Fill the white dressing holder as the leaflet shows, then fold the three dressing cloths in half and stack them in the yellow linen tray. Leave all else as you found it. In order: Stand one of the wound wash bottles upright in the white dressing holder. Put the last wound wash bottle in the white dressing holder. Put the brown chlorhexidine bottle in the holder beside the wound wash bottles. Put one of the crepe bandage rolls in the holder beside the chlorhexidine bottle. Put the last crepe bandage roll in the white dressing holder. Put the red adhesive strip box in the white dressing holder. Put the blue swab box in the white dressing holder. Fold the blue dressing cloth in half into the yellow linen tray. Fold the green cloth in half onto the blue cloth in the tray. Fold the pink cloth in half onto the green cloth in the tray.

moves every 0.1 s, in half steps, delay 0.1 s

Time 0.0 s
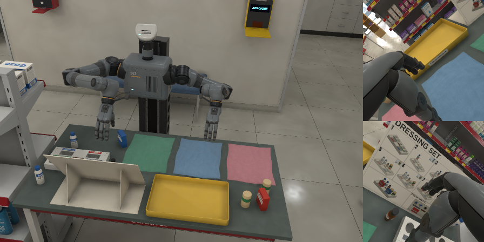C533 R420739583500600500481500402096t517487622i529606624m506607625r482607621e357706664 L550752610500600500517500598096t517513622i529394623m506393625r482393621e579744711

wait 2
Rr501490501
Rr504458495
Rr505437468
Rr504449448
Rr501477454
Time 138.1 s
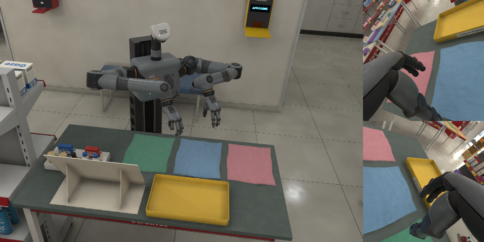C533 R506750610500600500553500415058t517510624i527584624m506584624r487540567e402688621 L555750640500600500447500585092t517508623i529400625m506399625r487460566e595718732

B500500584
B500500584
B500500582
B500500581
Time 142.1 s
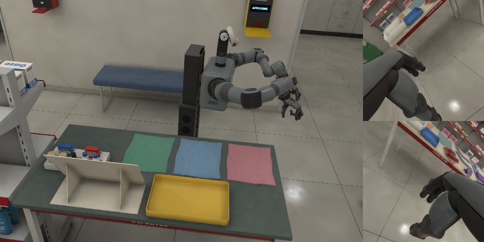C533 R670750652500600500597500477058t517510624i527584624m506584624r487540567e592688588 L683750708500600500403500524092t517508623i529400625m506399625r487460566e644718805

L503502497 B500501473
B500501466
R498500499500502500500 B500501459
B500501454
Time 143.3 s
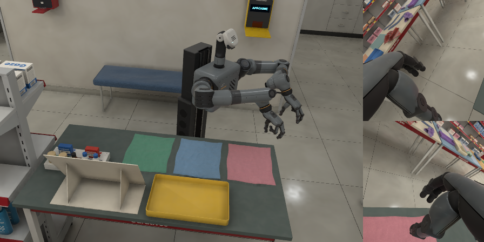C533 R631750606500600500576500435058t517510624i527584624m506584624r487540567e536688584 L668750650500600500424500565092t517508623i529400625m506399625r487460566e676718757

B501501418
B501501416
B501501415
B500501414
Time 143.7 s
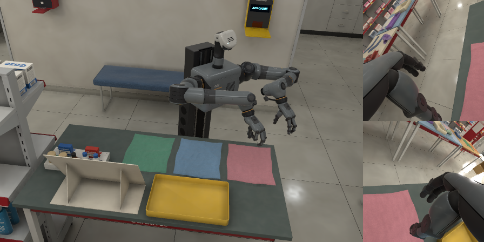C533 R603750591500600500557500418058t517510624i527584624m506584624r487540567e506688593 L650750624500600500442500582092t517508623i529400625m506399625r487460566e684718726

B501501416
B501501417
B501501418
L500500500 B501501421
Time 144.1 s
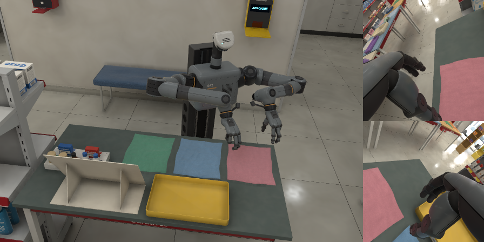C533 R571750582500600500535500406058t517510624i527584624m506584624r487540567e478688609 L625750602500600500465500594092t517508623i529400625m506399625r487460566e684718692

B501501425
B501501428
R502498501 B501501431
B501501436
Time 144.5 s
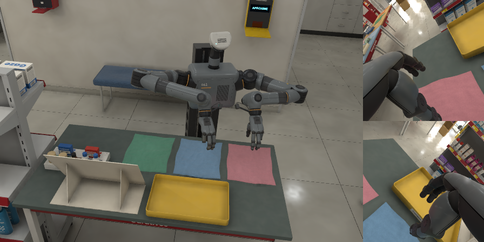C533 R542750582500600500513500401058t517510624i527584624m506584624r487540567e456688630 L599750589500600500487500599092t517508623i529400625m506399625r487460566e677718663

B501501442
L502500501 B501501447
B501501453
R503500500 B501501459
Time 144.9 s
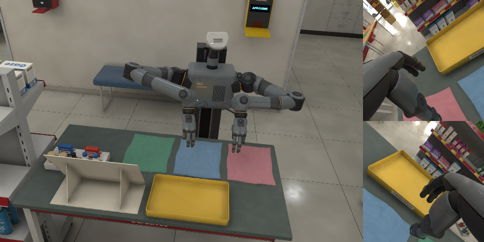C533 R520750586500600500495500400058t517510624i527584624m506584624r487540567e444688649 L577750583500600500505500600092t517508623i529400625m506399625r487460566e666718642

B501501465
L503500500 B500502471
B500502478
B501502486
